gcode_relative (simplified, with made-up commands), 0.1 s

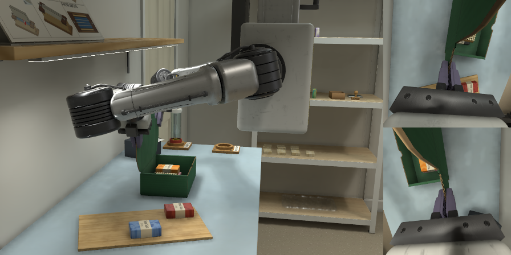R 432 -329 191, -3 45 -89, 100 7 0, 3. L 411 -22 191, 3 -45 -89, -100 -7 0, 3. Base. Camera -11 1271 524, 19 -96 -21, -98 -19 2

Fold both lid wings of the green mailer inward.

T1 G91 G1 X-1.0 Y-0.1 Z-0.2 A-0.5 B0.0 C-0.5 S0.2
T2 G91 G1 X0.0 Y0.0 Z0.0 A0.0 B0.0 C0.5 S0.0
